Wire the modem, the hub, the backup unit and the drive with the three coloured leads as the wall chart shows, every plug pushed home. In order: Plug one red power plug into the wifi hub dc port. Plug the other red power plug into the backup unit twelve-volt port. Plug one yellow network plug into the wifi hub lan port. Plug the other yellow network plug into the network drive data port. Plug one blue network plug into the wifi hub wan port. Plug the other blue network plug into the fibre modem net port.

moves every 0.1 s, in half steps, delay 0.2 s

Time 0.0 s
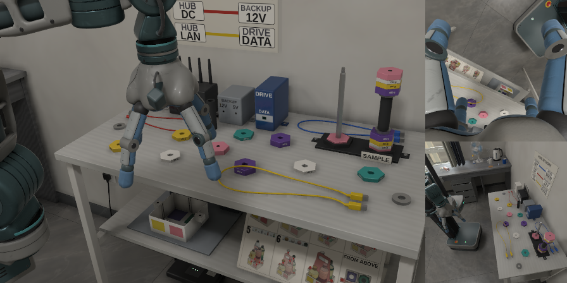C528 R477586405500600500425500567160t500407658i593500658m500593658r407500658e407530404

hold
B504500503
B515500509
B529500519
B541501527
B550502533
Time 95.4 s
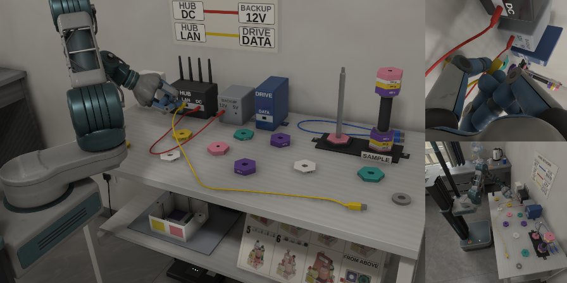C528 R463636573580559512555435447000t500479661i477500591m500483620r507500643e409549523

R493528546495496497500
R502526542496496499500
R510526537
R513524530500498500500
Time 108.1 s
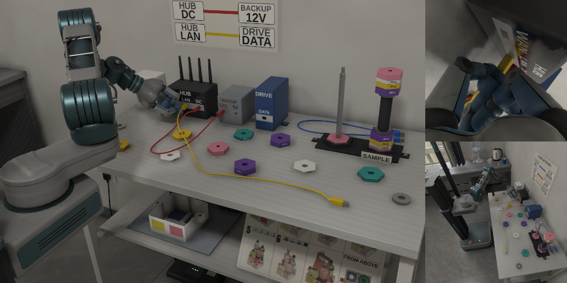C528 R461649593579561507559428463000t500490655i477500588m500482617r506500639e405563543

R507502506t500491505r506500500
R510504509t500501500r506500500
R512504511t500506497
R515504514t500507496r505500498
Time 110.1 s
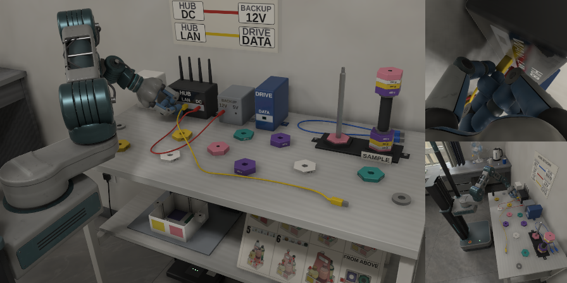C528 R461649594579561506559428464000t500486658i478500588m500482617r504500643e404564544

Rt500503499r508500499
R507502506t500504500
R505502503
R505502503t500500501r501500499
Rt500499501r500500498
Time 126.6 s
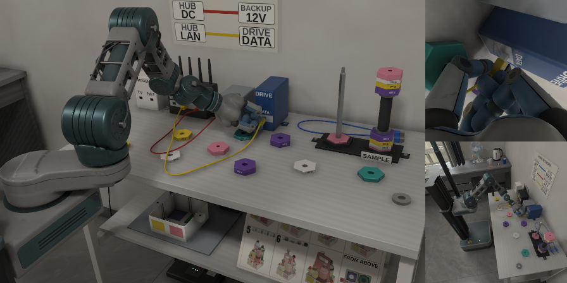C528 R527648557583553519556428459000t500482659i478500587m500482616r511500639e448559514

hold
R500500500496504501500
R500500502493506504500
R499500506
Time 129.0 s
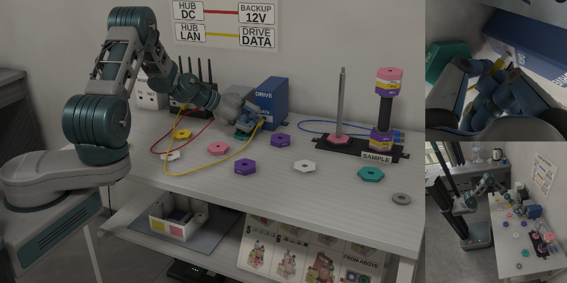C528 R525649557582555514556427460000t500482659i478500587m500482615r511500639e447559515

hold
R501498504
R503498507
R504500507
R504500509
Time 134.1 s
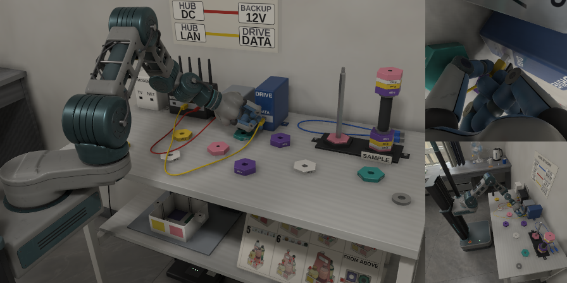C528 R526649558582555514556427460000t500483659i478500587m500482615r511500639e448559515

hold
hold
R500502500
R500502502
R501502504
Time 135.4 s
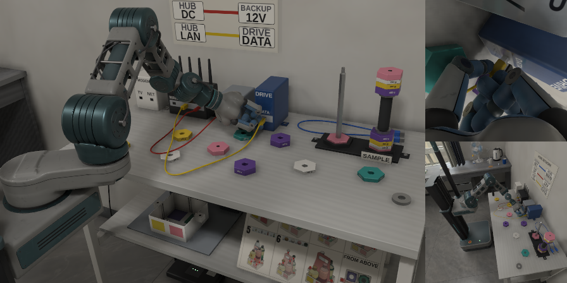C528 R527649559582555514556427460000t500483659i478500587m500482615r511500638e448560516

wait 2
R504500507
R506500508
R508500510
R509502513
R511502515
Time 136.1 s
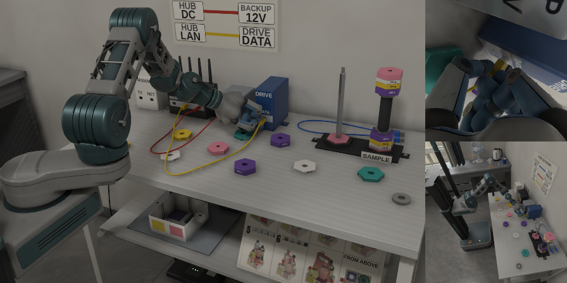C528 R527648559582555514556427460000t500483659i478500587m500482615r511500638e448560516

R512502517
R512502517
R512502517
hold
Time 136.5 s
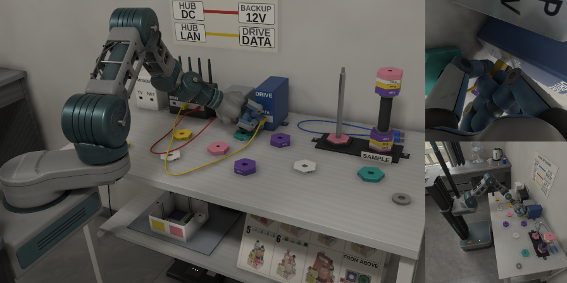C528 R528648559582555513556427460000t500483659i478500586m500482615r511500638e448560517

hold
R506500510
R503500505
R501500502500500500500
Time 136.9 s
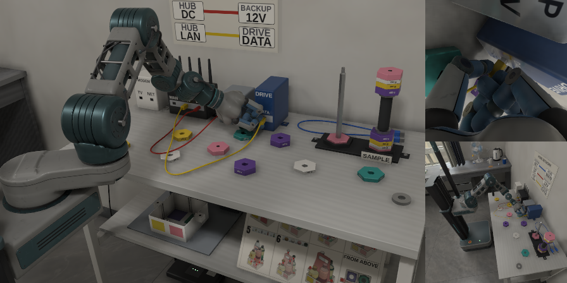C528 R528649559582556514556427460000t500483659i478500586m500482615r511500638e448560516

R500498500496500501500
R500498500493500504500
R500496500492500506500
R500498500495500503500
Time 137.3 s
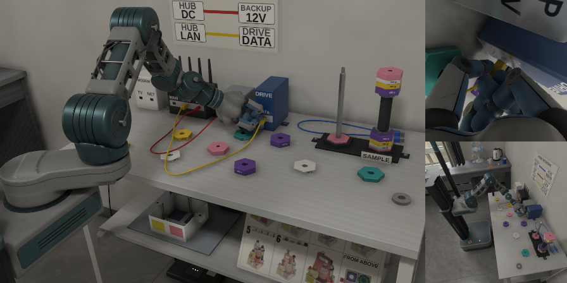C528 R528648559582556513556427462000t500483659i478500586m500482615r511500638e448560516

hold
hold
hold
hold
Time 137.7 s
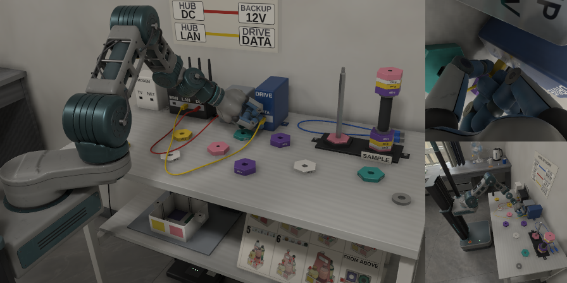C528 R528648559580559511558427464000t500483659i478500586m500482615r511500638e449559516

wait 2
R500500500
R501500502
R503500505
R504500509
R505500512500500500500
R505500512
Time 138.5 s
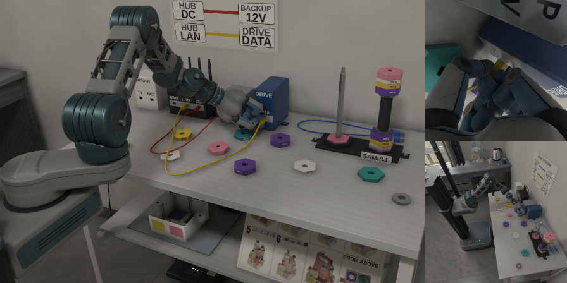C528 R528648559580559511558427464000t500483659i478500586m500482615r511500638e449559516

R505500512
R505500514
hold
hold
R503500507
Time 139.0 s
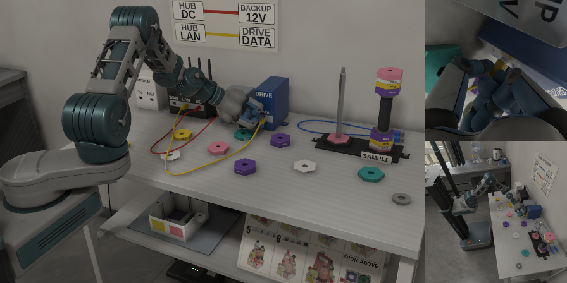C528 R528648559580559510558427465000t500483659i478500586m500482615r511500638e449559517

R500500500
R498500500500502500500
R498500500500506500500
R498500501500508500500
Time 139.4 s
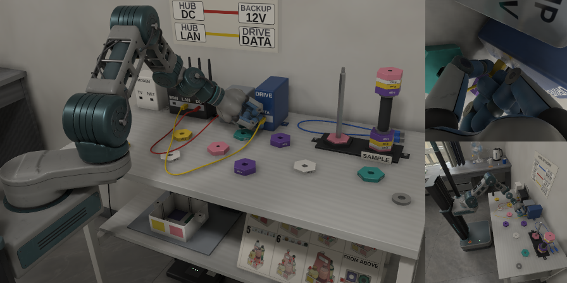C528 R528648559580559511558427464000t500483659i478500586m500482615r511500638e449559516

R498500501500508500500
hold
hold
hold
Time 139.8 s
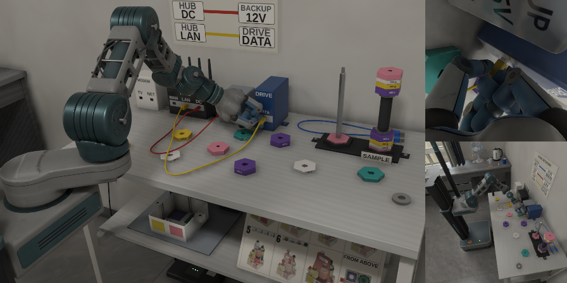C528 R527648559581559507556427461000t500483659i478500586m500482615r512500638e448560518

R501500502
R503500503498500501500
R505500505
R506500508
R506502510
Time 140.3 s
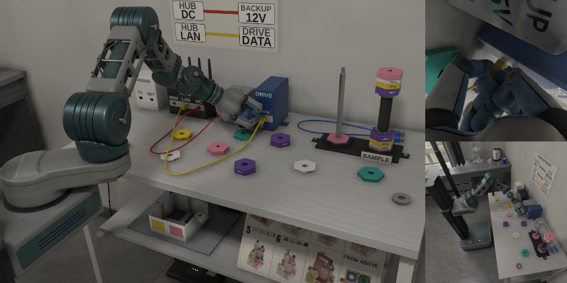C528 R527648559580559506557427462000t500483659i478500586m500482615r511500638e448560519

R507502512
hold
hold
R505502505
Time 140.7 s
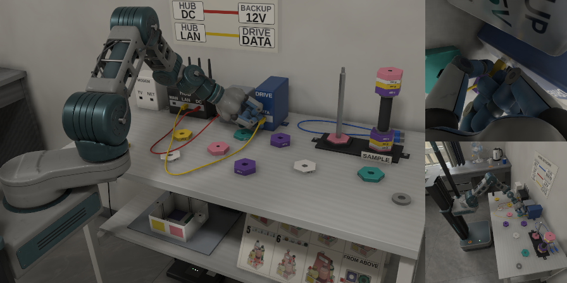C528 R527648559580560505557427462000t500483659i478500586m500482615r511500638e448560519

R501502502500500500500
R498500500
R496500499
R496500499
hold
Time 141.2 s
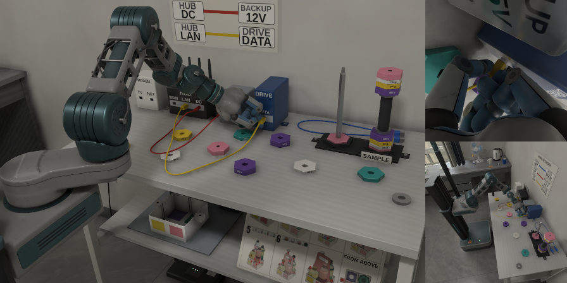C528 R527648559580560506557427462000t500483659i478500586m500482615r511500638e448560519

hold
R500500498
R503498497498498501500
hold
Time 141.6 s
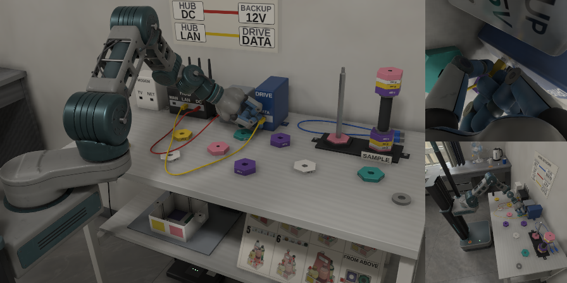C528 R527648559580559505557427462000t500483659i478500586m500482615r512500638e448560519

hold
hold
R502500500
R503500503
R505500505
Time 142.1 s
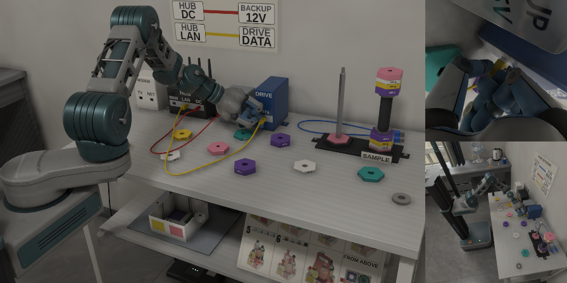C528 R527648559580560505558427463000t500483659i478500586m500482615r512500638e448559518

R506500508
R508500510500500500500
R509500513
hold
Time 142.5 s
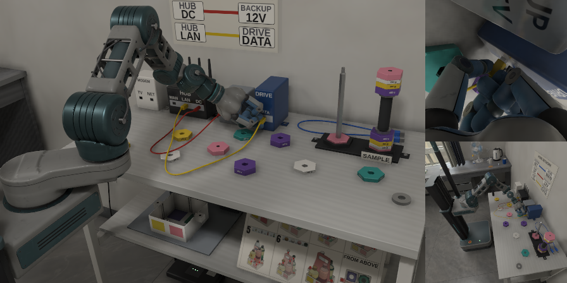C528 R528648559580560505558427464000t500483659i478500586m500482615r512500638e448560519

hold
R503502505
R500502500
R496500499
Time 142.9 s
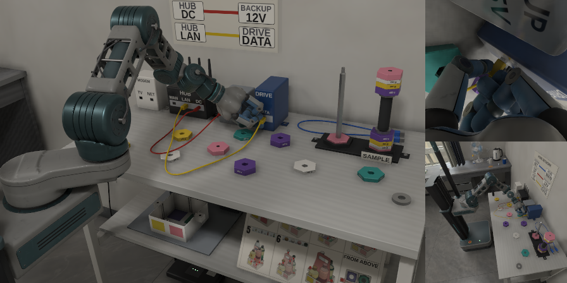C528 R528648559580560505558427464000t500483659i478500586m500482615r511500638e448560519

R494500499
hold
R496500499
R498500501
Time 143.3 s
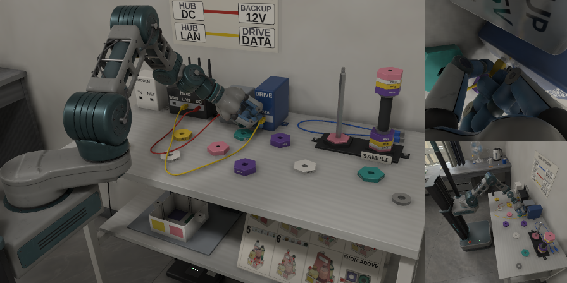C528 R527648559580560505558427464000t500483659i478500586m500482615r512500638e448559519

R499500504
R503500507
R502500511
R505502514
R507502514
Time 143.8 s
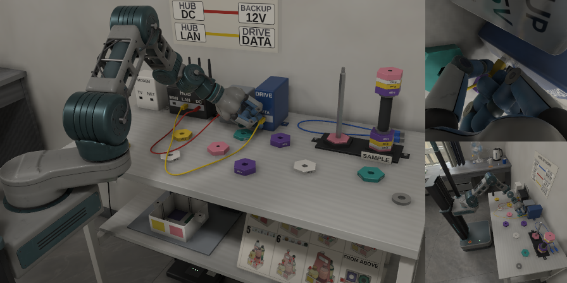C528 R527648559580560505557427464000t500483659i478500586m500482615r512500638e448559519

hold
hold
R505502514
R507502514
R509502514
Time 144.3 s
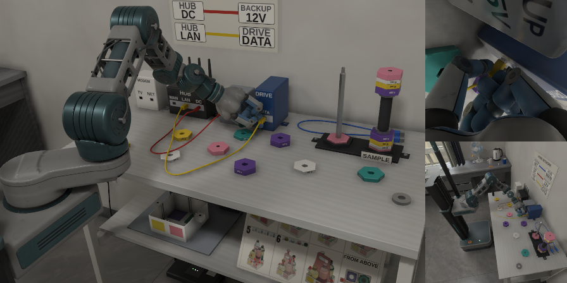C528 R527648560580560505558427464000t500482659i478500586m500482615r511500638e448560519

R510504511
R507502506
R509502506
hold
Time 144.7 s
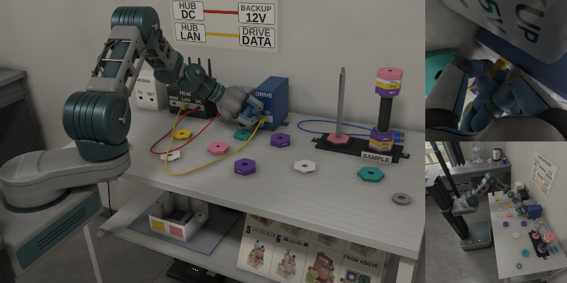C528 R528648560580560505558427464000t500483659i478500586m500482615r511500638e448560520

hold
R505502503
R502502500
hold
R502502500500502500500
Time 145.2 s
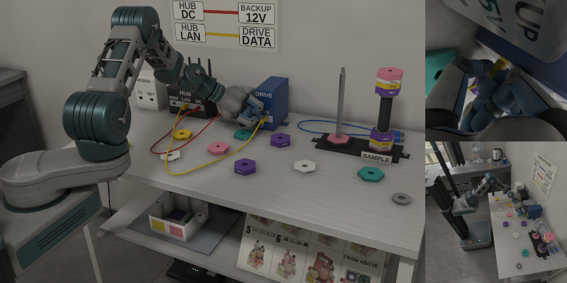C528 R528648560580560505558427464000t500483659i478500586m500482614r511500638e448560519

hold
hold
Rt500487498i499500509m500494485r502500496
Rt500488497r503500493
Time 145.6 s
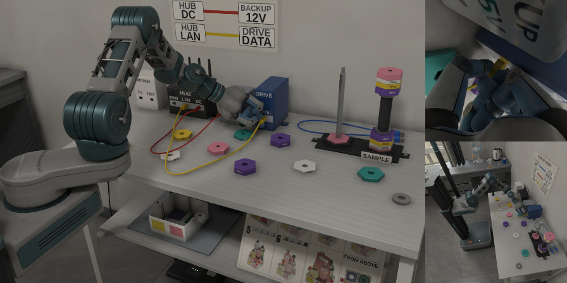C528 R528648560580560505558427463000t500483659i478500586m500482614r512500638e448560519

Rt500488497
R500502500t500488496r506500491
R498502501t500483500i499500509m500494485r509500489e499506496
Rt500487502r511500488
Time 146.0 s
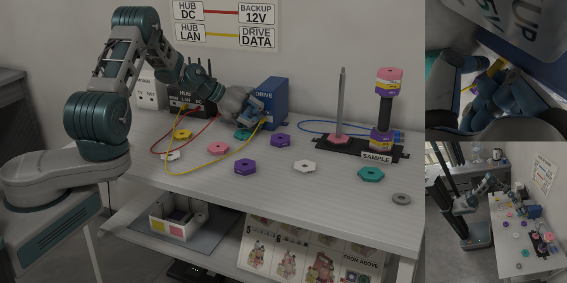C528 R528648560580560505557427463000t500472656i478500586m500482614r510500637e448560519

Rt500493504r511500489
Rt500493505m500494485r508500494
Rt500490505r504500497
Rt500488505i499500509r503500498
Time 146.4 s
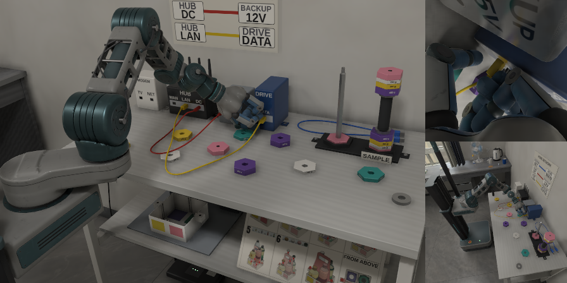C528 R528647560580560505557427463003t500460656i478500585m500482614r511500636e448560519

Rt500488503
Rt500490500r503500497
R500506500t500493497r503500497
R496502499t500495494i500500511
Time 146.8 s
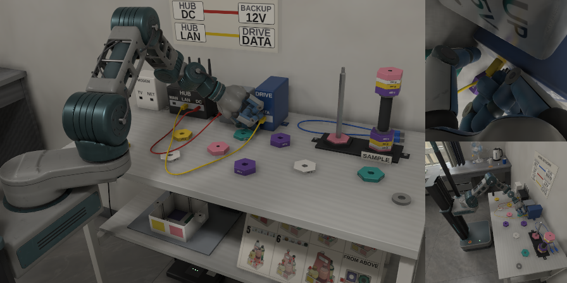C528 R528647560579560505558427463008t500455661i478500585m500482614r510500638e448560518

R490496498t500496494i501500513
R483490492t500502494i500500512
R477486486t500507497i499500509
R472478481t500508499m500494485
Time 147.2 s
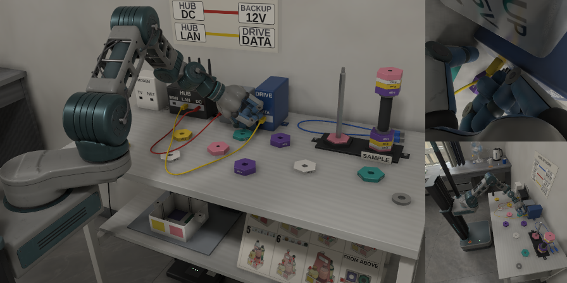C528 R527647560579561505558427463011t500452656i479500586m500482614r510500638e448559518

R467468476
R466460469
R471456464503500503500
R494462457508500510500
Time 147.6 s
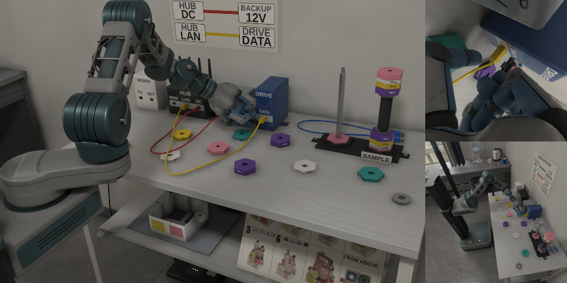C528 R521642556580560505558427463004t500459653i479500586m500482614r510500639e444554514

R520472449514502518500
R548484444521504525500
R567492444526504529500
R578498451528504531500
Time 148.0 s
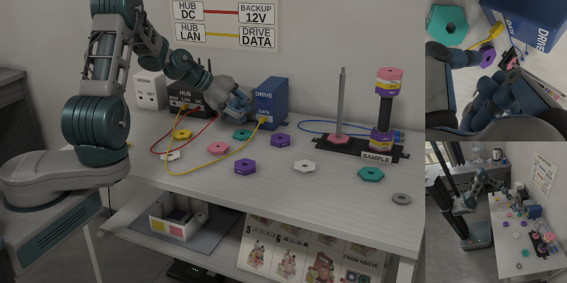C528 R520634547576565509562433459003t500460653i479500586m500482614r510500639e444545500

R583502460528504531500
R588508476525502526500
R592514487523502524500
R591518499521504524500
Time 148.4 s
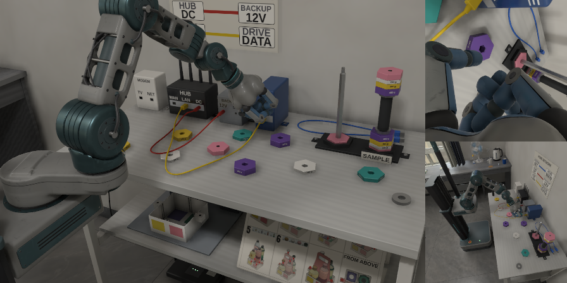C528 R535634537560577519572457446003t500460653i479500586m500482614r510500639e454542484

R587522506518504521500
R578522518514502518500
R569522529511500513500
R556520540508500508500e548566522
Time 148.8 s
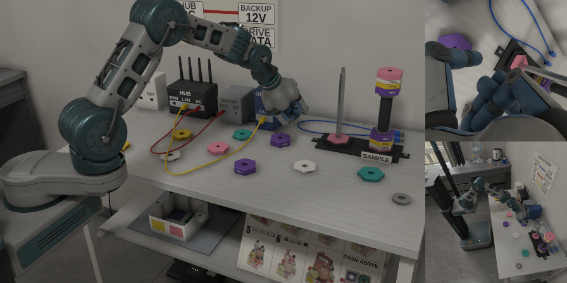C528 R553638537547583529576478439003t500460653i479500586m500482614r510500639e470551482

R544520547507500506500
R537518554505500503500
R533518559
R533518561502500500500
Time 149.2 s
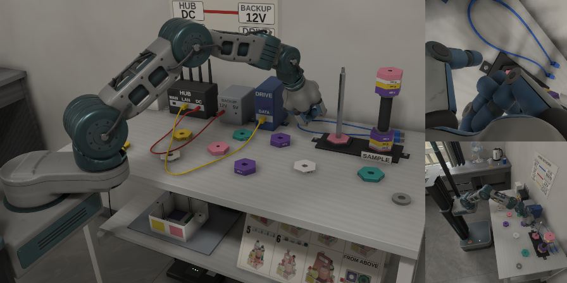C528 R566643546540585534577489438003t500460653i479500586m500482614r510500639e483568489

R530516554501500502500
R518510535
hold
hold
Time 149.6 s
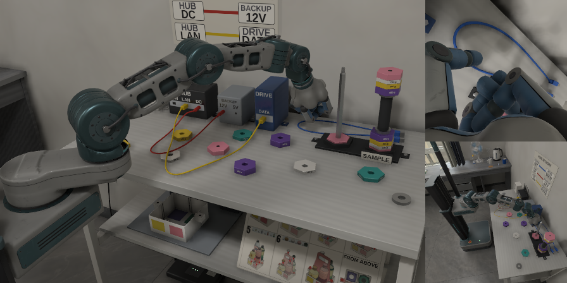C528 R572646558538586535578491438003t500460653i479500586m500482614r510500639e486579498

hold
hold
hold
hold
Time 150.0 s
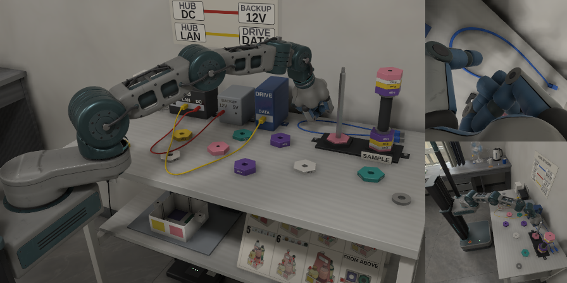C528 R573646559538586535578491438003t500460653i479500586m500482614r510500639e487582499

hold
hold
R501516506500500502500
R501534513499498506500
R501542513499498506500
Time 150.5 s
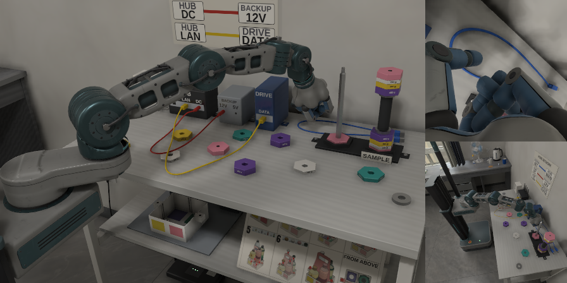C528 R573646559538585535578491438003t500460653i479500586m500482614r510500639e487582499

R496536507497500503500
R492522498497500503500e492508517
R487514493497500503500e494466509
R480508487497500503500
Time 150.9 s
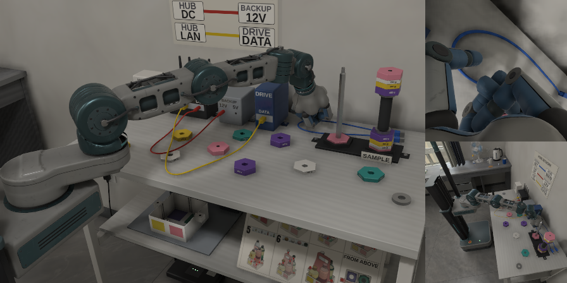C528 R572655561535587534579493439003t500460653i479500586m500482614r510500639e487593504

R477502474
R479502466495500503500
R480502462493500503500
R483502457493500504500
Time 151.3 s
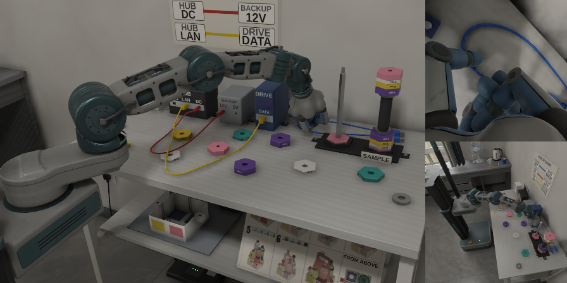C528 R569656558533588533579493439003t500461653i479500586m500482614r510500639e486582503

R490502448491502504500
R493502445490502506500
R489502442490502506500
R488502440492502506500
